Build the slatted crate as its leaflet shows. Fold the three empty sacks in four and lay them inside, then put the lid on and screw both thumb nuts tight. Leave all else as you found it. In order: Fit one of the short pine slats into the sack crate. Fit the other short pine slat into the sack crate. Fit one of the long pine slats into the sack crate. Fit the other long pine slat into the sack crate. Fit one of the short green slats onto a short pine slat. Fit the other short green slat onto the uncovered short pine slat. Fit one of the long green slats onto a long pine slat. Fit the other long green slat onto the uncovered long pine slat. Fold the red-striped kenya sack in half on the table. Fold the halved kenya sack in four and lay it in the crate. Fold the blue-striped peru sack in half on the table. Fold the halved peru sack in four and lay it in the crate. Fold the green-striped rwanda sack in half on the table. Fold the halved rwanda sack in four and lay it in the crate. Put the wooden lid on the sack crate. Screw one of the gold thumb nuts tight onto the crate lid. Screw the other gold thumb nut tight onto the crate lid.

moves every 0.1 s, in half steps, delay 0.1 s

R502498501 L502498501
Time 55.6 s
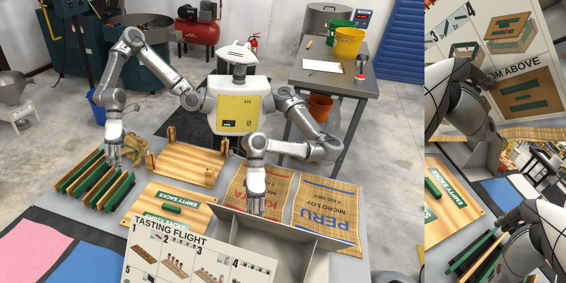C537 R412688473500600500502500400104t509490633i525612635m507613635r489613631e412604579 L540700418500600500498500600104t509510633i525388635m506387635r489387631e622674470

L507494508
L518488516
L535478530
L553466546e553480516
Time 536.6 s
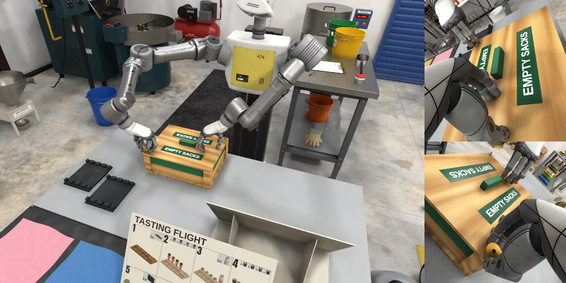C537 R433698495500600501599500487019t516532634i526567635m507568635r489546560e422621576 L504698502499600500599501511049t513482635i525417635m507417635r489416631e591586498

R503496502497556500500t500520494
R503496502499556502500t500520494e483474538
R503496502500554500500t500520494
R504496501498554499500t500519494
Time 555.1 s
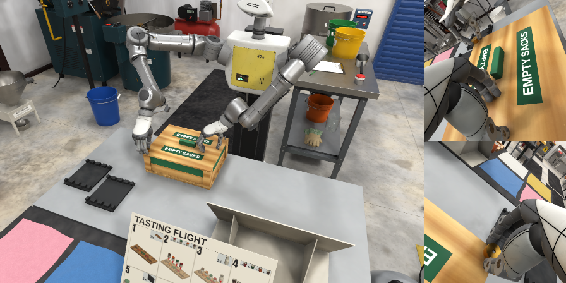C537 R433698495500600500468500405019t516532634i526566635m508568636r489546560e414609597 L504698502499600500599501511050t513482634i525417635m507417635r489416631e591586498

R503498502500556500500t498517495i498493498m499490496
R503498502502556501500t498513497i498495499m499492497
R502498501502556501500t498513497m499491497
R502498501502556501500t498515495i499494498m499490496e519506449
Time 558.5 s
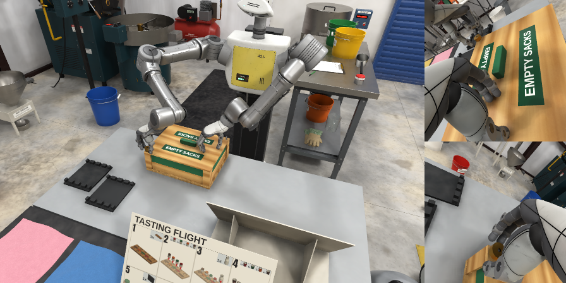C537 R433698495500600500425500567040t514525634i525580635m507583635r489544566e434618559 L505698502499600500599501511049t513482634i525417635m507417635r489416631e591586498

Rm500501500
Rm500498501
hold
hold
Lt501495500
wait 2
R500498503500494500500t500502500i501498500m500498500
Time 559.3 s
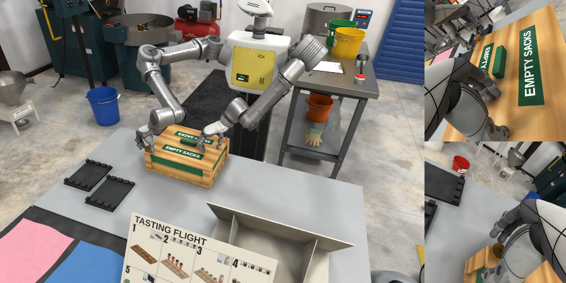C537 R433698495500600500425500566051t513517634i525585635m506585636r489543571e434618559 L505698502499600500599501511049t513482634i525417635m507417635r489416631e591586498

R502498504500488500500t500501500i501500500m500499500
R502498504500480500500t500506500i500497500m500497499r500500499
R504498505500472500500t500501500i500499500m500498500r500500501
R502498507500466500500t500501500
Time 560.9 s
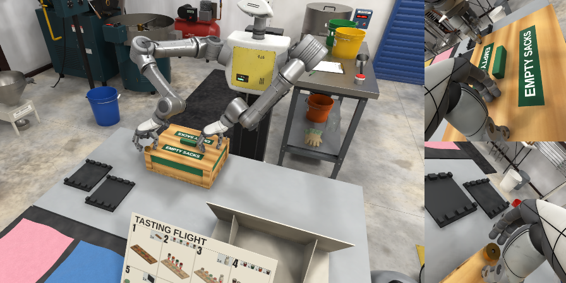C537 R433698498500600500400500498044t514521634i526581635m506581635r489543571e424613574 L505698502499600500599501511049t513482634i525417635m507417635r489416631e591586498

Rt501504500i500496500m500496500
Rm500496500
Rt501504500i500496500m500496500
Ri500496500m500496500
Rt500503500i500496500m500496500
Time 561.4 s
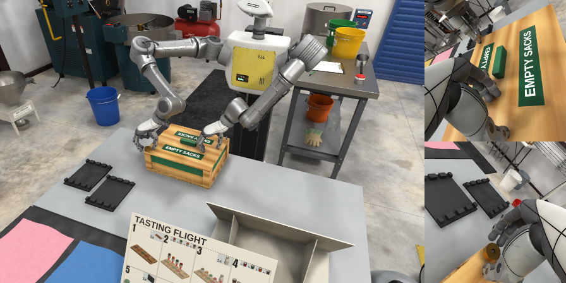C537 R433698498500600500400500498036t514525634i526577635m506577635r489543571e424613574 L505698502499600500599501511049t513482634i525417635m507417635r489416631e591586498

Ri500496500m500496500
Rt500503500i500496500m500496500
R502500501500498500500t500503500i500496500m500496500
Ri500496500m500496500
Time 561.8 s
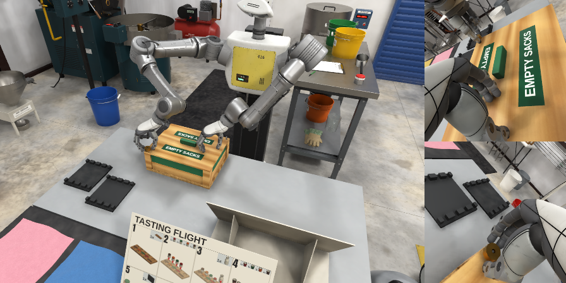C537 R433698498500600500400500498028t515527634i526572635m506572635r489543571e424613574 L505698502499600500599501511049t513482634i525417635m507417635r489416631e591586498

R502498501t500503500i500496500m500496500
Rt500503500i500501500m500496500
Rt500503500i500501500m500498500
Rt500507499i499495499m500496499
Rt502523492i498486496m500489494r500500497
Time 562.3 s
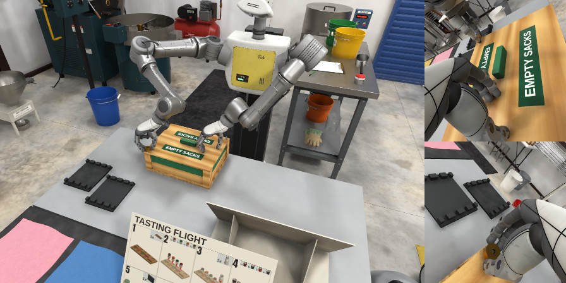C537 R433698498500600500400500497022t515530634i526570635m506567636r489543571e424613574 L505698502499600500599501511049t513482634i525417635m507417635r489416631e591586498

Rt502526490i498485495m500486493
Rt503528489i498485495m499486493r500500497
Rt503530488i497484494m499485493r500500497
Rt503532486i497483493m499484492r500500497 Lt501496499
Rt503533485i497482493r500500497
Rt504535484i497481493m499483492r500500497
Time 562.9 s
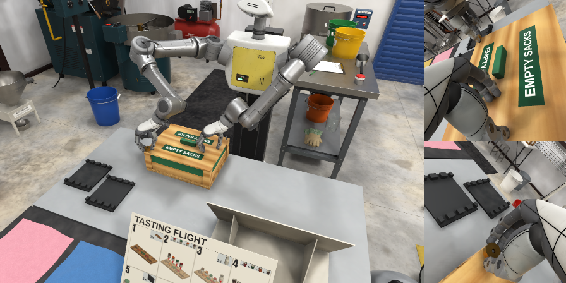C537 R433698498500600500400500497018t516533633i525568635m506566635r489544567e424613574 L505698502499600500599501511049t513482634i525417635m507417635r489416631e591586498

Rt505541480i496478491m499480490r500501497
R503498500499504502500t505541480r500501497
R502498501500508500500t505541480i497477491 Lt501496500
R502498501500514500500t504541479r500501498
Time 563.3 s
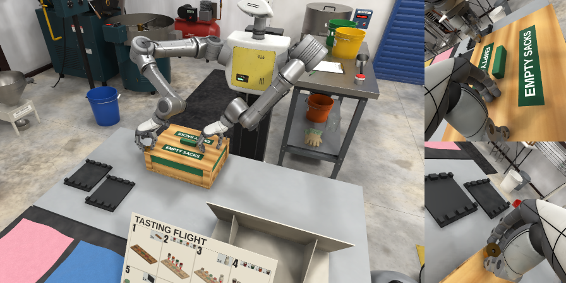C537 R433698498500600500400500498017t516533633i524568635m505565634r489544563e424613574 L505698502499600500599501511050t513482633i525417635m507417635r489416631e591586498

R502498501500516500500t504541479
R503498500500518500500t504541479r499501499
R503498500500518500500t504541480r499501499 Lt501496501
R503498500500520500500t504541479e513498480
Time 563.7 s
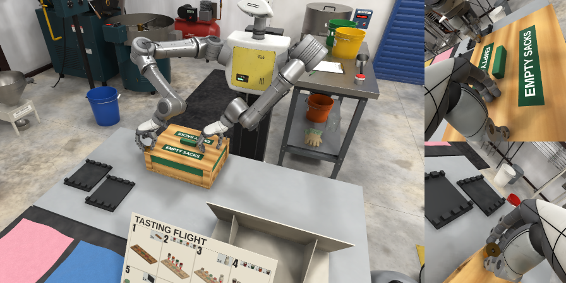C537 R433698498500600500400500508017t516533633i526567635m505565634r489545561e425614572 L505698502499600500599501511050t513482634i525417635m507417635r489416631e591586498

R501498498500520500500t504541479
R501498498500520500500t504541479
R502498501500518500500t504541479
R500498500500516500500t504541479
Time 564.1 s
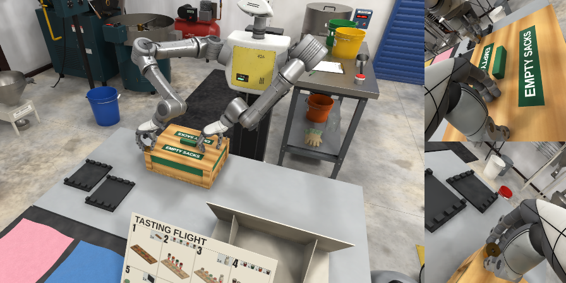C537 R433698498500600500402500520017t516533633i526567635m505565634r488546560e426614569 L505698502499600500599501511049t513482635i525417635m507417635r489416631e591586498

R500498500500512500500t504541479
R501498498500508500500t504541479
Rt503541479
Rt503541479 Lt501497499
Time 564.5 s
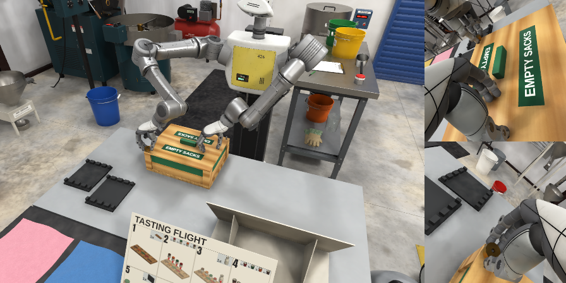C537 R433698498500600500404500527017t516533633i526567635m505565634r488546560e427614568 L505698502499600500599501511049t513482635i525417635m507417635r489416631e591586498

Rt503541479
R500498500500504500500t503541479
R502498501500508500500t503541479
R502498501500514500500t503541479
R501498498500522500500t503541479
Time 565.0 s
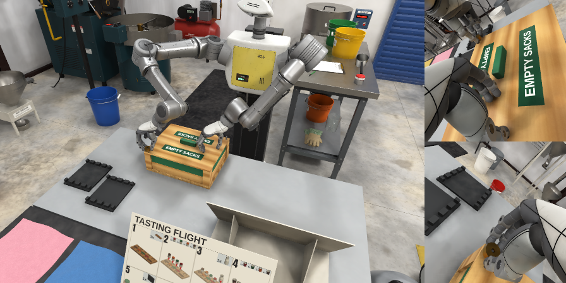C537 R433698498500600500405500530016t516533633i526567635m505565634r488546560e427614568 L505698502499600500599501511049t513482634i525417635m507417635r489416631e591586498

R501498498500528500500t503541479
R500498500500532500500t503541479
R500498500500532500500t503541479
R500498500500526500500t502540480i495476490m501486493
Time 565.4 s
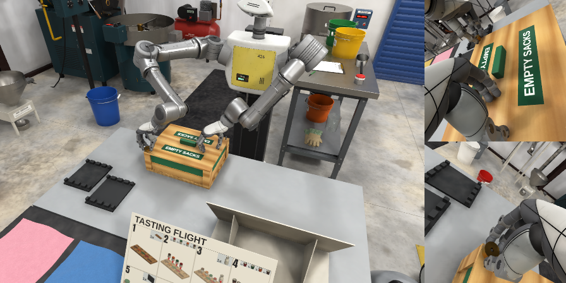C537 R434698498500600500412500547014t516534633i527568635m505561633r488546560e429615565 L505698502499600500599501511048t513481634i525417635m507417635r489416631e591586498

R500498500500520500500t502540479 Lt500498501
Rt502540479m500488494
R498498499500506500500t502541480i497474489m499488494
R498496499t503542479i498471488m499490496
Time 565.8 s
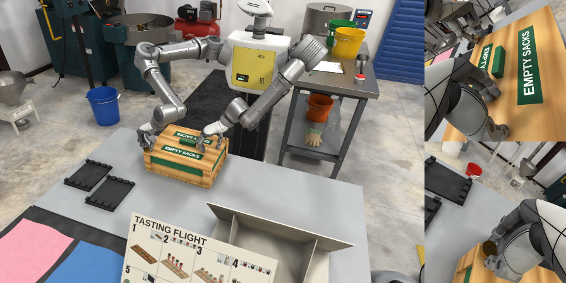C537 R434698498500600500417500555008t516537632i523569636m506554630r488546560e430616563 L505698502499600500599501511046t514478634i525417635m507417635r489416631e591586498

Rt502539481i496469488m500493497 Lt500502500
R497496500500502500500t502537481i493469487m500494497 Lt499505500
Rt501536481 Lt499506500
Rt502539480i492468486m499494497 Lt499508501
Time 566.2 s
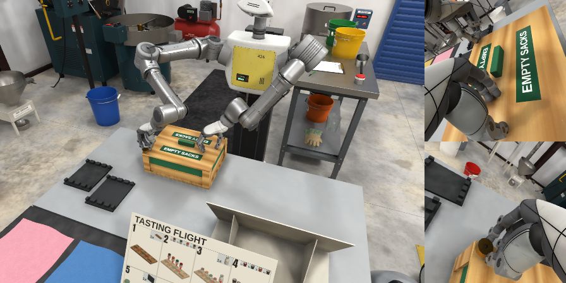C537 R434698498500600500418500557002t517539632i529568636m506547627r488546560e431616563 L504698502499600500599501511044t514476634i525417635m507417635r489416631e591586498

Rt502539480 Lt499508501
R500498500t502539480i492468486 Lt498509501
Rt502539480 Lt498510501
Rt501529488i495476491m499497498
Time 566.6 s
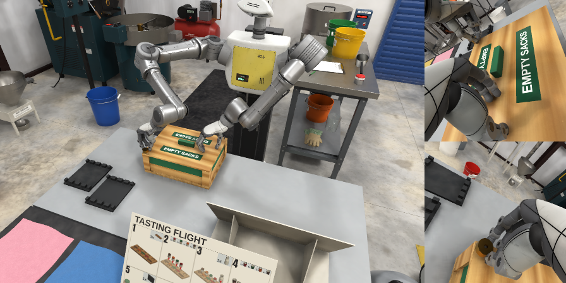C537 R434698498500600500418500557001t517539633i527568637m506546627r488546560e431616563 L504698502499600500599501511045t514478634i525417635m507417635r489416631e591586498

Rt500508497i499493498m500499499 Lt498510500
Rt500499500i500500499m499500500
Ri500501500m500501500 Lt499509500
Rt500500499
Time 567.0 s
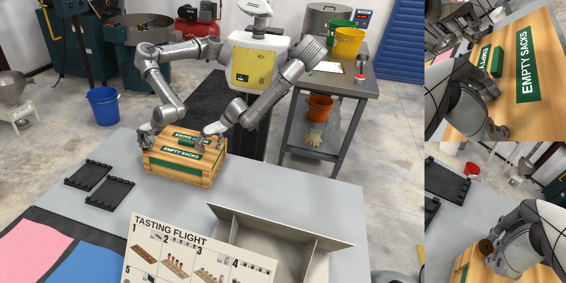C537 R434698498500600500418500557004t516537633i527569637m506546628r488546560e431616563 L504698502499600500599501511049t513481634i525417635m507417635r489416631e591586498

Rt500500499i500501500m500502500
Rt500498499i500503499m500504500
Rt499495500i499505499m501513503r500499504
R502498501t498490501i499506499m501521506r500499506
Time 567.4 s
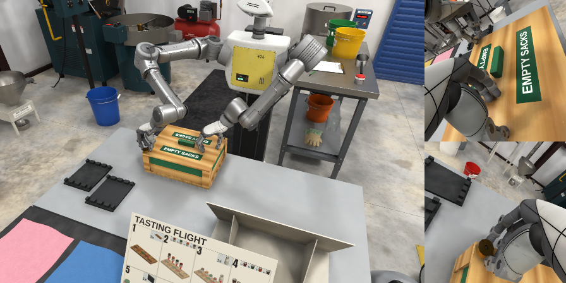C537 R433698498500600500418500557010t516534632i527571636m506549628r488546560e431616563 L504698502499600500599501511049t513482634i525417635m507417635r489416631e591586498

Rt498488501i499507499m501523506r500499507
Rt498489501i500508500m500520504r501499506
Rt498490501i500509500m500516502r501499505
Rt499491500i500509500m500513501 Lt498509501
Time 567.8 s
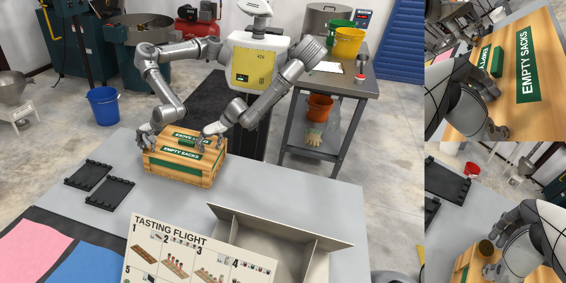C537 R433698498500600500418500557041t514521634i526580635m507576634r489544569e431616563 L504698502499600500599501511049t513482634i525417635m507417635r489416631e591586498

Rt499495500i500505500r500499502
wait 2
Lt499505500
hold
Lt499504500
hold
Lt500503500
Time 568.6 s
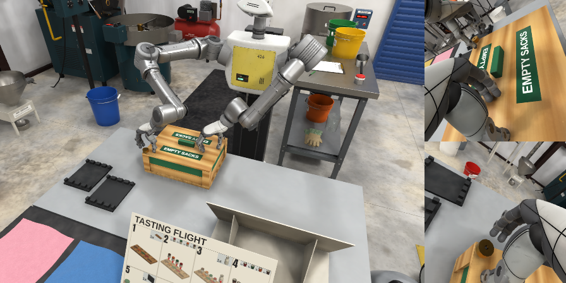C537 R433698498500600500418500557056t513515634i526587636m507586635r489543571e431616563 L504698502499600500599501511052t513485634i525417635m507417635r489416631e591586498

hold
Lt500502500
hold
Lt500501500
Rt500503500i500498500m500498500
R502498501500496500500t501505500i500495500m500495500 Lt500501500
R501498498500488500500t500502500i500499500m500499500 Lt500501500
R500498497500480500500t501514498i499493499m500494499r500500498 Lt500499500
R500498497500474500500t500501500i500498500m500499500r500501500
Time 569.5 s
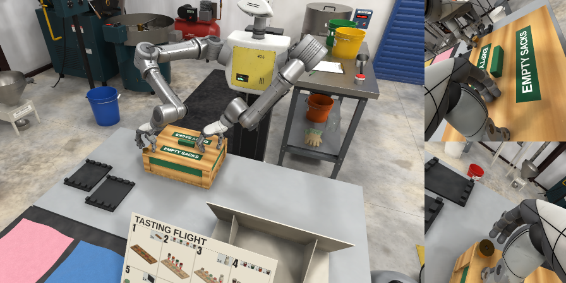C537 R433698498500600500415500552049t513518634i526584636m507583635r489543571e430616564 L504698502499600500599501511052t513484634i525417635m507417635r489416631e591586498

R500498497500470500500t500506500i499496500m500496500r500501500e496494505
R500498497499468502500t499495501i500501500m500501501r500500501 Lt500499500
R501496496499466502500i500501500
R501498496500466500500 Lt500498500
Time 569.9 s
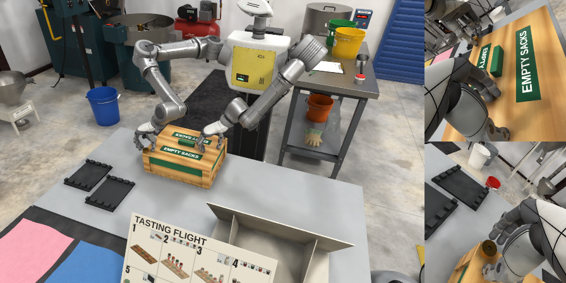C537 R433698497500600500405500532042t514522634i525581635m507581635r489544571e429615566 L505698502499600500599501511051t513484634i525417635m507417635r489416631e591586498

R498498496500468500500
R500498497500468500500 Lt500498500
R501498496500468500500 Lt500497500
R500498497498472499500
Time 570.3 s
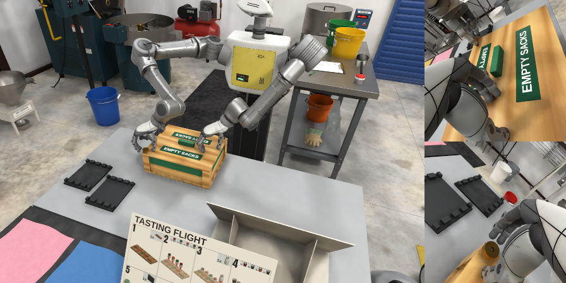C537 R432698496500600500400500508045t514520634i526582635m507582635r489544571e426614570 L505698502499600500599501511051t513484634i525417635m507417635r489416631e591586498

R500498497498480499500
R501498498500486500500
Lt501496500
hold
